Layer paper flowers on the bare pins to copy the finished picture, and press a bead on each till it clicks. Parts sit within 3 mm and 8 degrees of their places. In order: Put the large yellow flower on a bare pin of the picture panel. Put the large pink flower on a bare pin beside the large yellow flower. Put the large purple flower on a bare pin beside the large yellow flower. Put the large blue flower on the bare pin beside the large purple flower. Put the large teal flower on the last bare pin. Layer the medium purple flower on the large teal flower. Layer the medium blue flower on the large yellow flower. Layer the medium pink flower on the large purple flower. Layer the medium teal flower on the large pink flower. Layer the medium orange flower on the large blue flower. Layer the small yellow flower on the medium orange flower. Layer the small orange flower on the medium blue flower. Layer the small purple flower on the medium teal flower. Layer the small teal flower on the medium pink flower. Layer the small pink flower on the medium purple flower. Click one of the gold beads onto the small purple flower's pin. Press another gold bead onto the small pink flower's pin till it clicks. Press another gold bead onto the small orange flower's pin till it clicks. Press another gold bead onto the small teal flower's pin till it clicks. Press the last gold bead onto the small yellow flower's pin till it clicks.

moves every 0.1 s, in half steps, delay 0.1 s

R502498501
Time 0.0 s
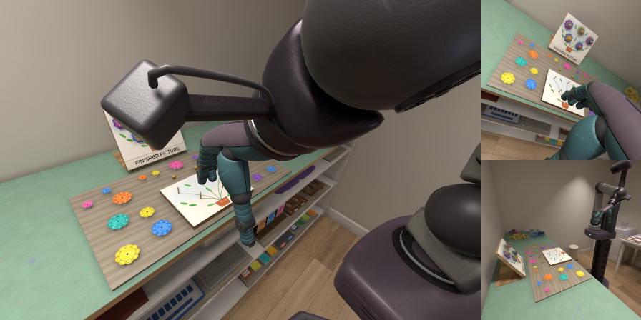C534 R497553302500600500449500586096t515488623i521606624m504606625r487607622l472604602e593476312

B503504500
B509515500
B517530500
B524541500
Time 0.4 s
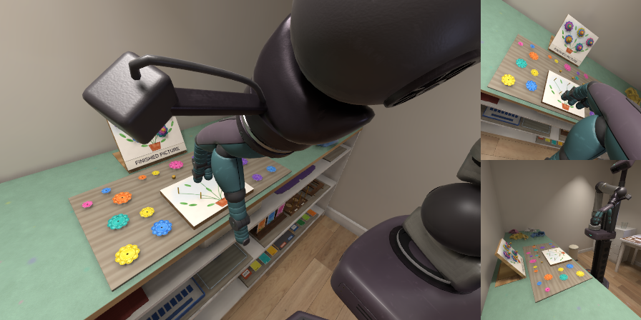C534 R492553302500600500449500586096t515488623i521606624m504606625r487607622l472604602e586476312

B527546500
B526544500
B521536500
B513523500
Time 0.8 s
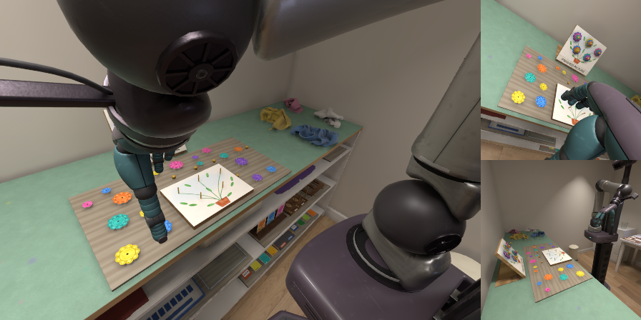C534 R469554302501600500449500586096t515488623i521606624m504606625r487607622l472604602e565476311

hold
hold
hold
hold
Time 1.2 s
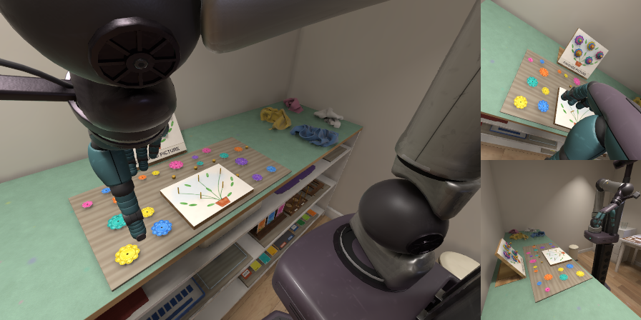C534 R468553302500600500449500586096t515488623i521606624m504606625r487607622l472604602e564476311

hold
hold
hold
hold
hold
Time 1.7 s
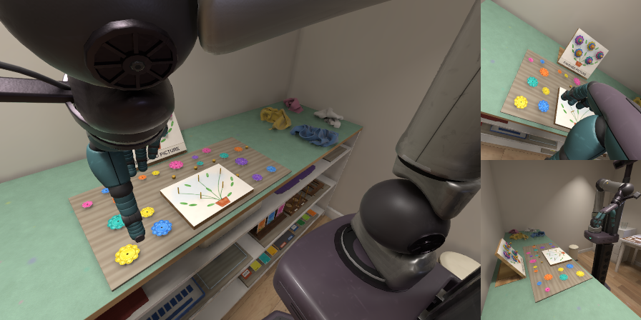C534 R467553302500600500449500586096t515488623i521606624m504606625r487607622l472604602e563476311

Ri499500500m500490500r500497501
Ri497500500m500466493r500476499l501488505
Ri495500500m501445471r501442481l505457504
Ri495500500m502451457r502440455l507437480
Rm502473462r502462451l505450456
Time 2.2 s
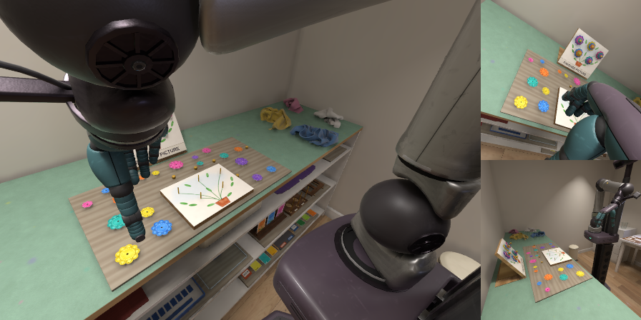C534 R467553302500600500449500586079t515488623i517605624m505559608r488562613l475574609e563476311

Rm501492480r501489468l503478458
Rm500498493r501499489
Rm500500495r501500497l500502493
Rm500500496r501500498l500501496
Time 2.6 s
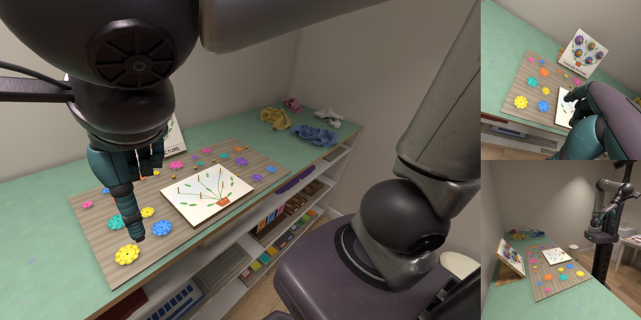C534 R467553302500600500449500586071t515488623i515605624m506543578r490539571l479538563e563476311

Rr500501495
Rr500501496
hold
hold
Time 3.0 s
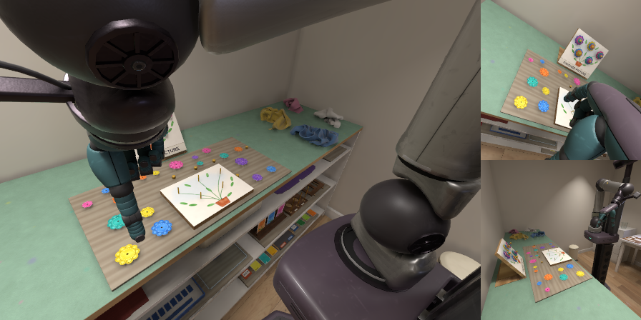C534 R467553302500600500449500586071t515488623i515605624m506543575r490540567l479539560e563476311

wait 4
R502506501t500501501i500498501
R502542501t500512501i500483499
R501580503
R494588508500498500500t500513501i500487495
R483574519500494500500i500496494
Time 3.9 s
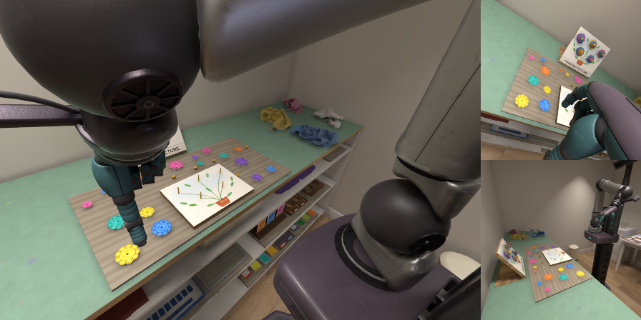C534 R467562302500600500449500586052t515499626i515589623m506543575r490540566l479539560e559477311

R465562539500490500500t500504497i500498496
R449562556500484500500
R434566572499482502500t500504494
R427568577499478502500t500504500i500497500m500500499l500500499
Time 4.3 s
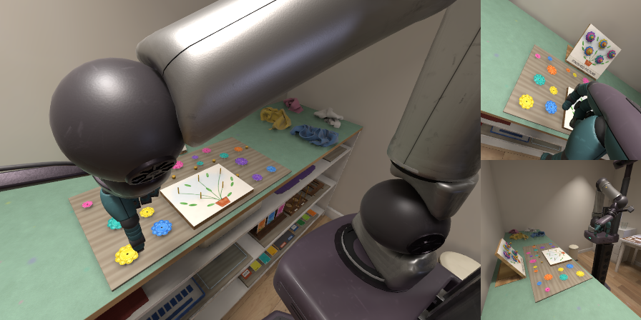C534 R460573309501600500443500582044t515505623i515586618m506543575r490540566l479539560e550478312

R423570582499478502500t500508502i500492500m500500497r500500498l500501498
R425572583499478502500t500500498i500501500m500500499r499500500l501500500
R428572580499478502500t498499495i500503500m500500501
R435572570501480503500t499497495r500500501l500500501
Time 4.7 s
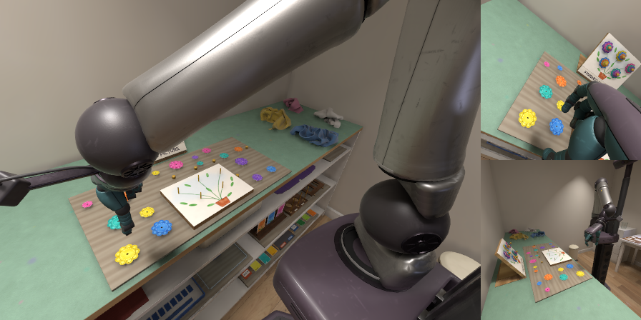C534 R447586322501600499433501574038t516510621i515583619m506543573r490540565l479539559e537482315

R453572554501486503500t500499498
R468572534501490503500
R486570518
R495566507
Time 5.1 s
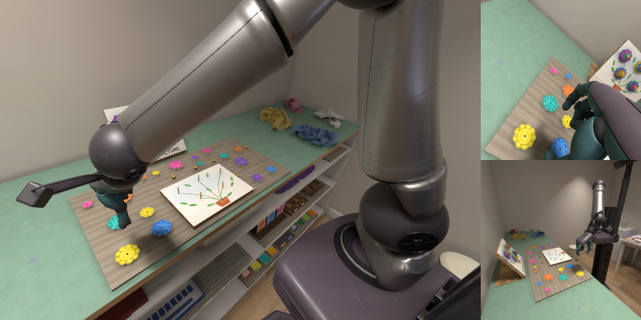C534 R439597331501600500427501569041t515508618i515585618m506543574r490540566l478539560e528487318

R502564501
R503562499
R503560499
R503558499
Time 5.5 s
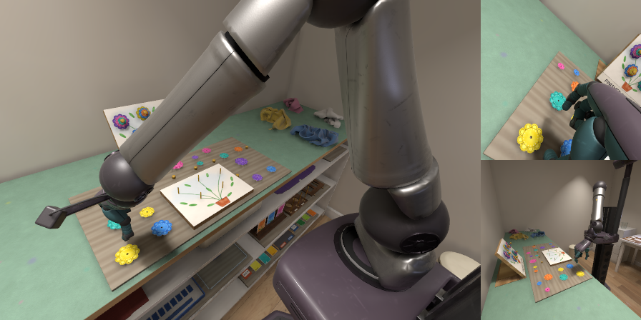C534 R438609332500600500427500568041t515508618i515585618m506543574r490540566l478539560e520491316

R504554502
R503548499
R503542499
R503538499
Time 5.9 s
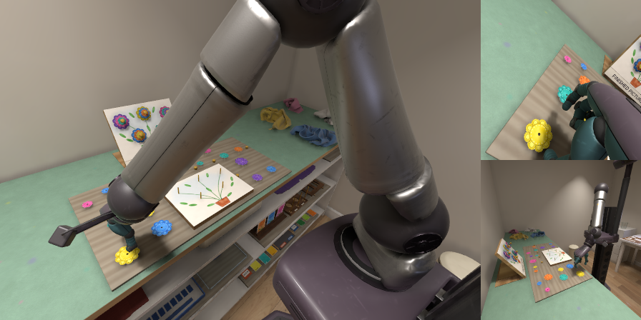C534 R438620332500600500426500568041t515508618i515585618m506543574r490540566l478539560e512497312

R503532499
R503524499
R503516499
R502510501
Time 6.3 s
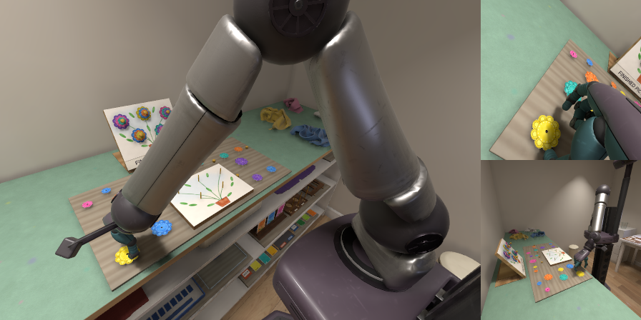C534 R438625332500600500427500568041t515508618i515585618m506543574r490540566l478539560e509500310

hold
R503502499
hold
hold
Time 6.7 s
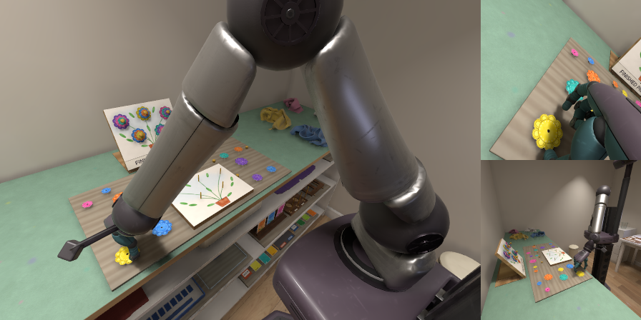C534 R438627332500600500427500568041t515508618i515585618m506543574r490540566l478539560e508501310

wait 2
R504498500
hold
R505496498
hold
R504498500
hold
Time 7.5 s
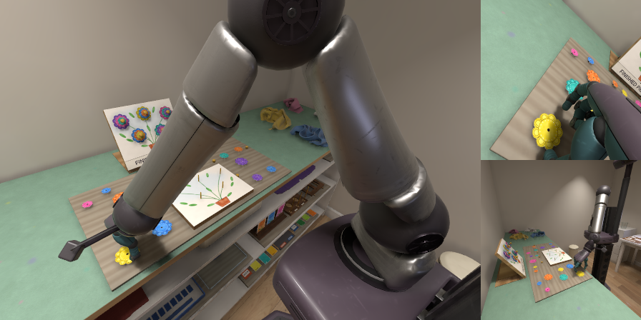C534 R438626332500600500427500568041t515508618i515585618m506543574r490540566l478539560e509500309

hold
R500512500
R500526500
R498538499
R500538500
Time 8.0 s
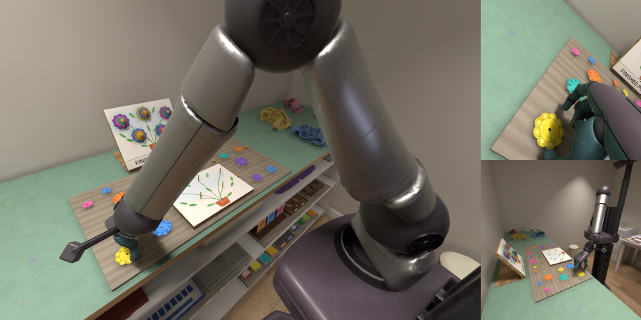C534 R438629332500600500427500568041t515508618i515585618m506543574r490540566l478539560e506503308

R502530501
R503518499
hold
hold
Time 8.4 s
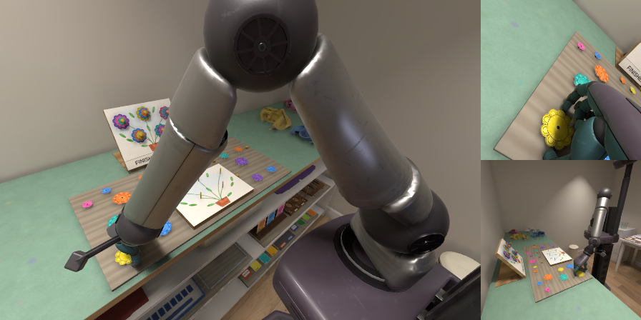C534 R438634332500600500427500568041t515508618i515585618m506543574r490540566l478539560e504506307

hold
R502500501498500499500
R502496501497500497500t500499500
hold
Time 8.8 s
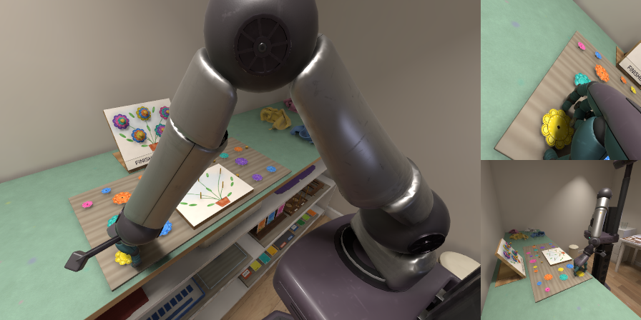C534 R438634332501600499427501568041t515508618i515585618m506543574r490540566l478539560e504505308

R502496501
hold
hold
hold
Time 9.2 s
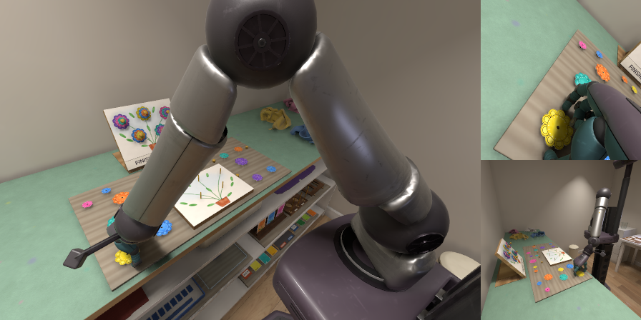C534 R438634332502600498427503568042t515507618i515585618m506543574r490540566l478539560e504505309

R503504499t500505493i500495493
R503510499
R503512499t500505493i500496493
R502510501t501505494i501496494
Ri501496496
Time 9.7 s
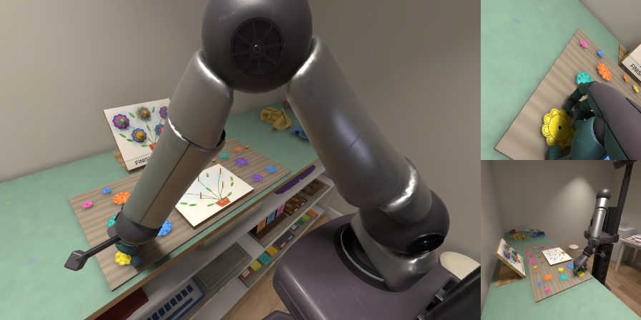C534 R438636332502600498427503568032t515514609i515579610m506543574r490540566l478539560e503507308

R504504500t500499501i500500501
Rt499502502i500497501m500500499r500500499l501500499
Ri500496501m500500497r500500497l501500498
Rt500504499i501495498l500500497
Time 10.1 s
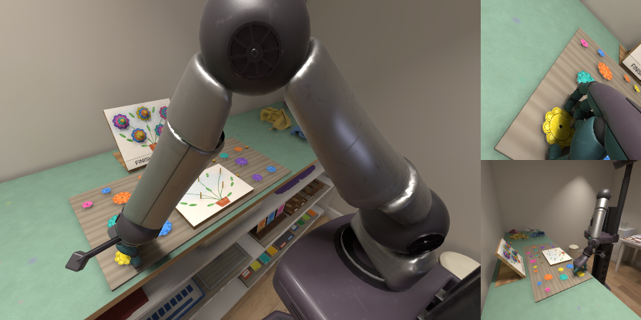C534 R438636332502600498427502568031t515515610i516578609m506543573r490540565l479539559e503507308

R503500499m500500497r500500497
Rm500500497r500501498l500500498
Ri500497500
R503500499r500501499
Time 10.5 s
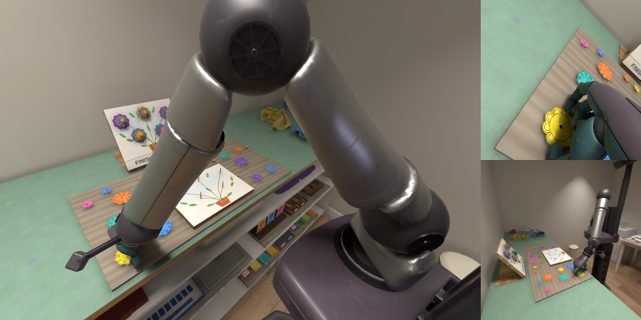C534 R438636332502600498427502568030t515515608i516577608m506544570r490541562l479539556e503507308

R503496499t501504499i500496499
R503490499
R503478499501500503500
R506464502503500503500
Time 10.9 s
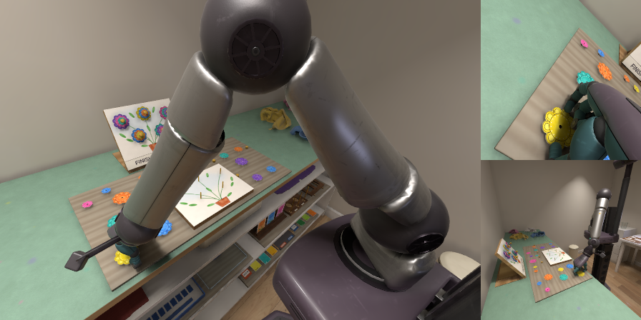C534 R438635332502600498427502568029t516516608i516577608m506543569r490541562l479539556e503506308

R511444514503502503500
R517430531502504501500
R529424558502508501500
R541430581500510500500
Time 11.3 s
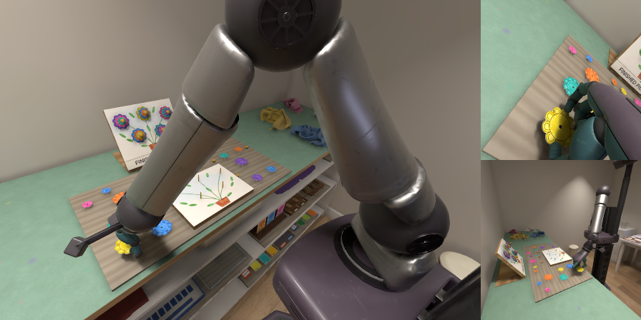C534 R439626335500600500428500569029t516516608i516577608m506543569r490541562l479539556e508501310

R550450600500514500500
R553472608500514500500
R552488610500514500500
R553496608500514500500e512496538
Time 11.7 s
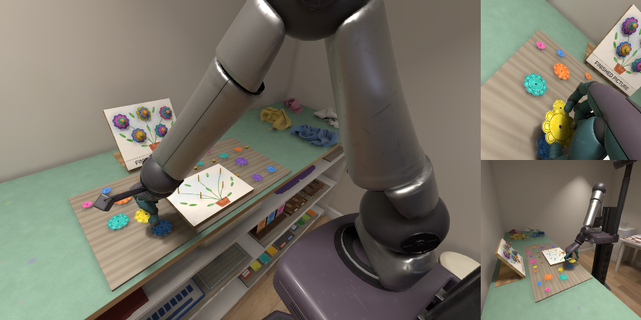C534 R448618354500600500434500575029t516516608i516577608m506543569r490541562l479539556e517494318

R554498611500516500500e508498541
R556500612500516500500e507500540
R556498612500514500500e505502539
R555500609500514500500e506504542
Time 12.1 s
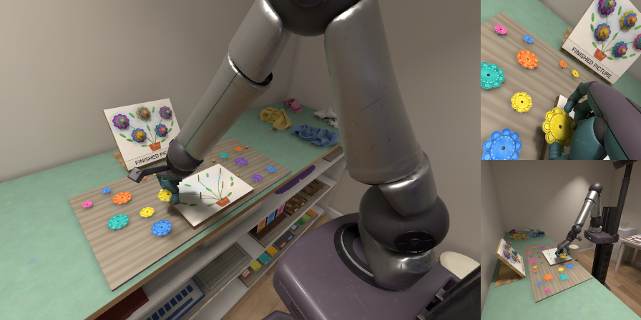C534 R457618374500600499441501581029t516516608i516577608m506543569r490541562l479539556e518493325

R555498609502514501500e506506546
R553498608502516501500t500505498e510508552
R552498606502514501500e515508557
R548498600500514500500e518508560
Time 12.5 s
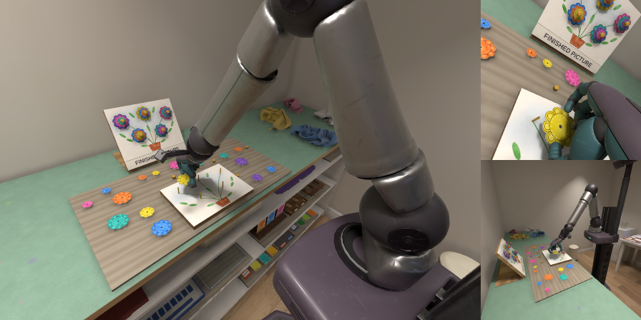C534 R466618393500600500448500585029t516516608i516577608m506543569r490541562l479539556e520495334

R540502578500510500500e513510549
R528504556500508500500e505510535
R518508530e492512514
R510508513
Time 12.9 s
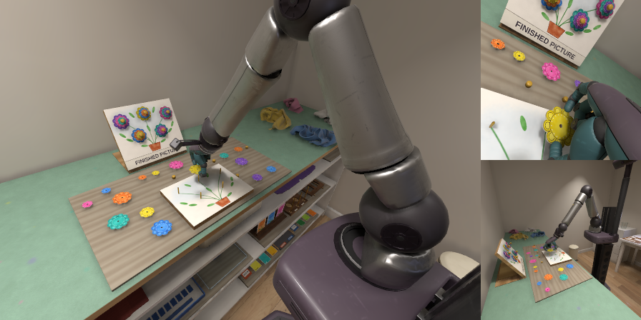C534 R472619404500600500453501588029t516516607i516578608m506543569r490541562l479539556e522496341

R505508504
hold
hold
R503500499
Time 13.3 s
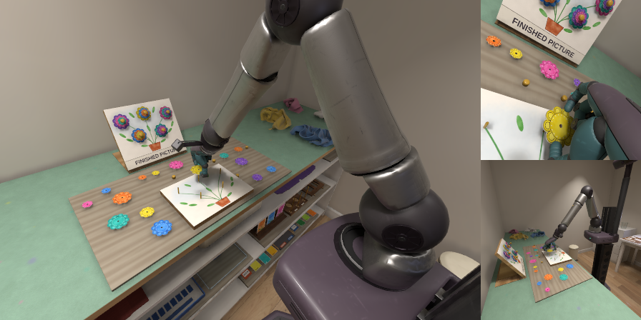C534 R472620405500600500453500588029t516516607i516578608m506543569r490541562l479539556e519497340

R503500499
hold
hold
R501506498500492500500e470514474
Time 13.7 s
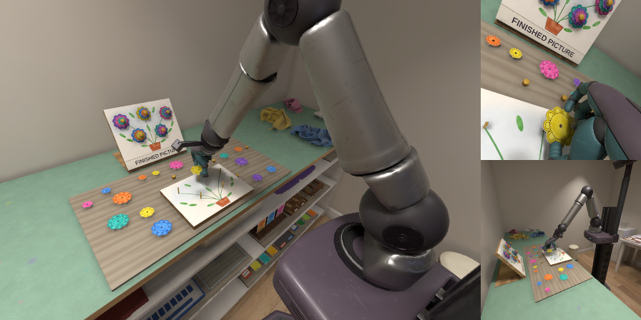C534 R472620405500600500453500588029t516516607i516578608m506543569r490541562l479539556e519497339

R501512498500482500500e439532445
R501516498500476500500e429540438
R500512500500476500500e444538458
R502510501502484501500e470524485
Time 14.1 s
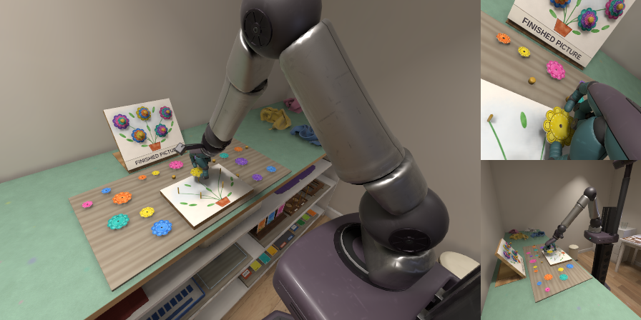C534 R471623404501600500443501582029t516516607i516578608m506543569r490541562l479539556e509503331

R502510501e486514498
R503510499e492510503
R503510499499500502500e489512500
R503514499e486516498
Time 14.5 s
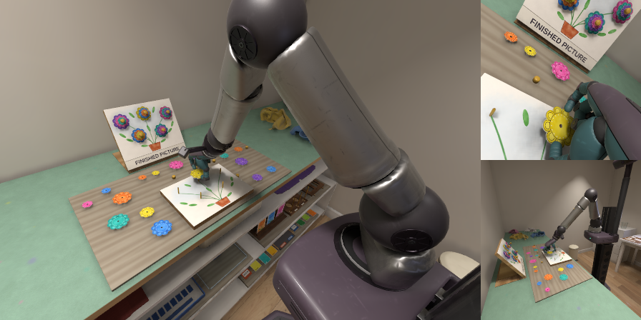C534 R471625405500600500440500580029t516516607i516578608m506543569r490541562l479539556e507505330

R503518499e480520496
R503520499e480522496
R503520499e478524495
R503520499e478524495
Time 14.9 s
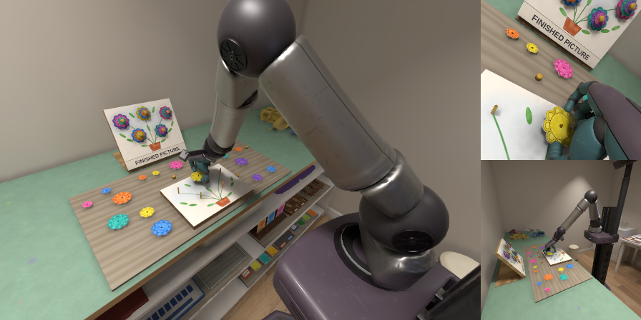C534 R471628405500600500440500580029t516517607i516578608m506543569r490541562l479539556e504507330

R503520499e480522496
R503516499e486518498
Re492512499
hold
